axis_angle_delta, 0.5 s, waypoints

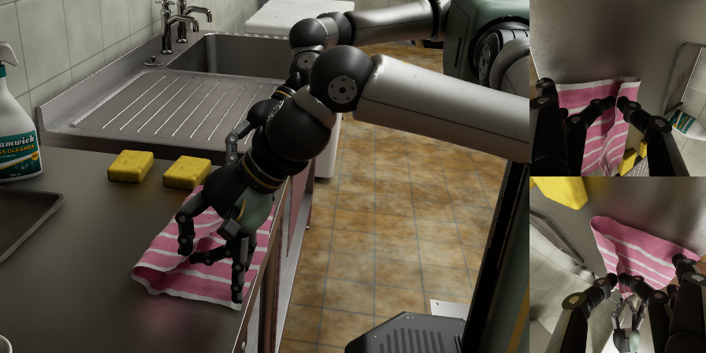R 542 351 86, 47 62 -63, -83 6 -56, 0, tips 0 -9 146, 23 78 145, 0 8 148, -23 77 145. L 552 623 93, 57 -2 -82, 82 -6 57, 0, tips 0 7 146, 23 -87 141, 0 -10 148, -23 -78 145. Camera 381 1247 529, 11 -89 -45, -99 -14 4

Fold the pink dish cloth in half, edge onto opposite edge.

right position: -0.4 0.0 -0.2; rotation: -0.07 -1.00 0.01 0.6; thumb: 0.0 1.4 -0.7; index: 0.0 0.0 0.0; middle: 0.0 -2.1 -1.0; ring: 0.0 0.1 0.0
left position: -0.6 0.1 -0.3; rotation: -0.63 0.74 -0.23 0.1; thumb: 0.0 -1.5 -0.7; index: 0.0 -0.2 -0.1; middle: 0.0 2.2 -1.1; ring: 0.0 0.1 0.0
